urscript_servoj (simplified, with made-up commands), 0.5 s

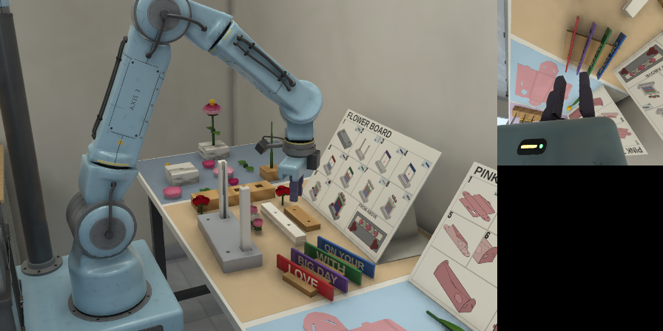R joints -3 16 -11 116 -11 57 20, 470 -46 210, 0 0 -100, 72 69 0, 22. Torso joints 455. Base. Camera -44 -934 663, 38 85 -36, 91 -41 -1
servoj([-0.0519, 0.2718, -0.1965, 2.0263, -0.1906, 0.9935, 0.3547])
rq_move(176)
set_torso([0.455])
set_base([0.000, 0.000, 0.0000])

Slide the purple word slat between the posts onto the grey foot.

servoj([0.0309, 0.5083, -0.2968, 1.8844, -0.0380, 0.9013, 0.6059])
